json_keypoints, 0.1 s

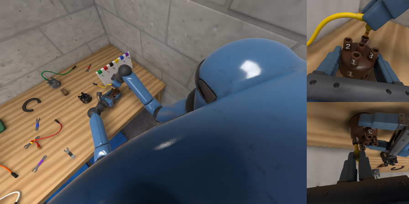R 597 -79 106, 46 33 -82, -58 81 0, 11. L 592 -53 31, 48 -81 -33, -86 -51 0, 70. Base. Camera 78 -37 721, 35 -27 -90, -60 -80 0
{"right": {"points": [541.2, -119.5, 204.1, 605.7, -91.8, 105.6, 587.9, -66.9, 105.7]}, "left": {"points": [534.3, 44.7, 71.3, 553.2, -75.6, 31.6, 630.3, -30.0, 31.2]}, "base": [0.0, 0.0, 0.000]}

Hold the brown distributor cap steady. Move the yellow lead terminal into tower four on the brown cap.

{"right": {"points": [542.5, -119.7, 196.1, 603.6, -88.2, 97.2, 591.8, -71.6, 97.3]}, "left": {"points": [534.1, 43.5, 67.0, 559.0, -72.5, 25.4, 623.6, -34.4, 25.4]}, "base": [0.0, -0.2, -0.001]}
